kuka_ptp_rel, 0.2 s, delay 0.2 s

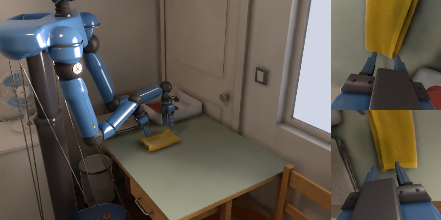R joints -52 6 105 0 -93 24, 357 139 89, 18 24 -95, 49 -87 -12, 52. L joints 7 9 101 11 -109 -149, 494 222 87, 5 -18 -98, -55 82 -18, 51. Torso joints 717. Base. Camera 442 -1500 949, 2 91 -41, 100 -3 -2

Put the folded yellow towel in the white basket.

R: PTP_REL {A1 3.41, A2 -0.45, A3 0.62, A4 1.70, A5 -0.53, A6 -2.90}
R: GRIP(54.9)
L: PTP_REL {A1 -5.03, A2 2.58, A3 -3.37, A4 -4.94, A5 -0.83, A6 2.01}
L: GRIP(55.5)
